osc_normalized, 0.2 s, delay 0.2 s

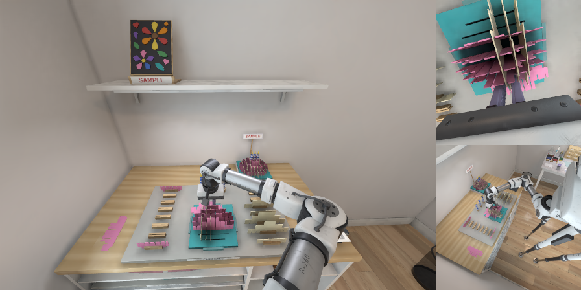R 711 12 77, 1 1 -100, 0 100 1, 12. Base. Camera 261 -3 658, 87 -3 -49, -4 -100 0

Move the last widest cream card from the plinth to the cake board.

[0.000, 0.000, 0.000, 0.000, 0.000, 0.000, 0.99, 0.000, 0.000, 0.000]
